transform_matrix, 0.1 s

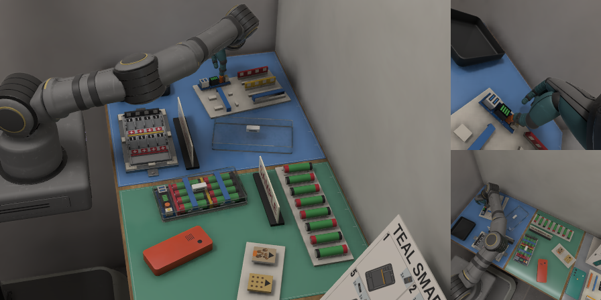R 525 231 44, 1 0 -100, -19 98 -1, 13, tips 13 21 104, 12 57 106, 5 37 62. Base. Camera 228 -1201 1043, 16 74 -66, 98 -21 1
matrix: -0.981 -0.194 0.008 0.525 -0.194 0.981 -0.005 0.231 -0.006 -0.006 -1.000 0.044; gripper: 0.013; thumb: 0.013 0.021 0.104; index: 0.012 0.057 0.106; middle: 0.005 0.037 0.062
base: 0.000 0.000 0.000

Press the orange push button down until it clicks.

matrix: -0.981 -0.196 0.003 0.525 -0.196 0.981 -0.001 0.231 -0.003 -0.002 -1.000 0.036; thumb: 0.012 0.021 0.105
